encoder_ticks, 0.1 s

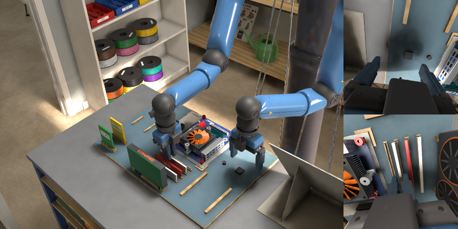R joints -9 21 77 0 -99 -81, 560 -137 58, 0 0 -100, 100 0 0, 13. L joints -18 3 107 0 -110 18, 429 100 83, 0 0 -100, 0 -100 0, 94. Torso joints 790. Base. Camera 1231 686 1088, -51 -59 -63, -71 70 -9
1943,2291,2928,2048,926,1129,13,1840,2082,3263,2048,798,2256,94,790,0,0,2048

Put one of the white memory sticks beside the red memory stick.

1941,2299,2906,2049,941,1131,13,1840,2083,3262,2048,798,2256,94,790,0,0,2048
